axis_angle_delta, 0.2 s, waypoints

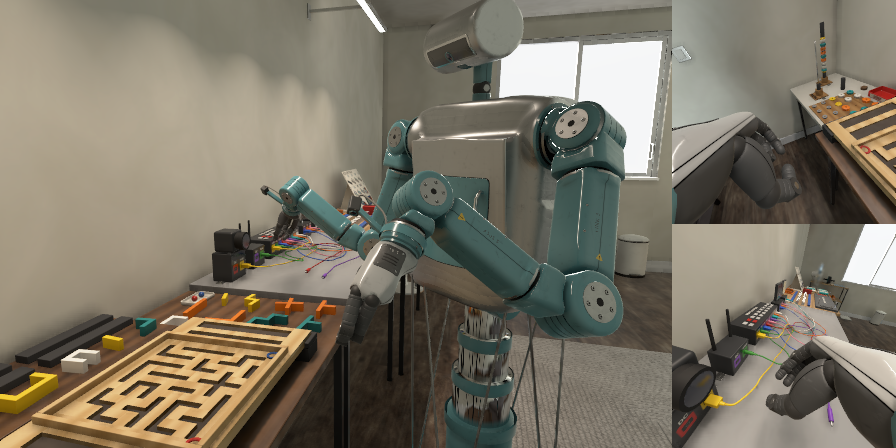R 283 -607 149, 32 -41 -86, -79 -61 0, 24, tips 16 27 124, 21 66 125, 4 66 125. L 540 238 190, 32 -27 -91, -65 -76 0, 10, tips 17 -29 106, 17 -65 108, 7 -44 74. Base. Camera 810 702 436, -48 -86 -18, -87 49 0

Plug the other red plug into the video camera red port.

right position: -1.5 1.4 1.2; rotation: -0.75 -0.64 -0.15 2.1; gripper: 2.4; thumb: 0.0 0.0 0.0; index: 0.0 0.0 0.0; middle: 0.0 0.0 0.0
left position: 0.0 0.0 0.0; gripper: 1.0; thumb: 0.0 -0.1 0.0; index: 0.0 0.0 0.0; middle: 0.0 0.0 0.0
base: 0.0 0.0 0.0
